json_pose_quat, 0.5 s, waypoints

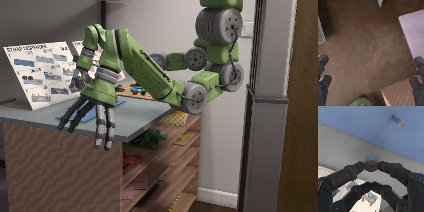R 688 -209 104, 34 8 -94, -23 97 0, 18, tips 18 -16 147, 18 18 146, -18 6 146, -18 -6 146. L 425 541 133, 30 30 -91, 82 -57 8, 126, tips 18 74 147, 18 -74 147, -18 -74 147, -18 74 147. Base. Camera 144 1447 449, 9 -97 -24, -99 -10 3
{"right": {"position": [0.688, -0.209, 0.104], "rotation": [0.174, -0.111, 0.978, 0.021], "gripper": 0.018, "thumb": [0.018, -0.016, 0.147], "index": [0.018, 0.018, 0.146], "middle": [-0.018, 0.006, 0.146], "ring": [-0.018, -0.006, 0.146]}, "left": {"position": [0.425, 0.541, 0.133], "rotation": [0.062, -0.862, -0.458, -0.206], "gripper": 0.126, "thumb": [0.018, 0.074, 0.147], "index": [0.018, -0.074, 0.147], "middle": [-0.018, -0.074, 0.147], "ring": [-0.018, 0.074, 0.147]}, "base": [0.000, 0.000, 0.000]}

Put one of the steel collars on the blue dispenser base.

{"right": {"position": [0.655, -0.059, 0.090], "rotation": [0.173, -0.149, 0.973, 0.029], "gripper": 0.003, "thumb": [0.018, -0.009, 0.144], "index": [0.018, 0.009, 0.143], "middle": [-0.018, -0.004, 0.142], "ring": [-0.018, 0.004, 0.142]}, "left": {"position": [0.425, 0.542, 0.132]}}
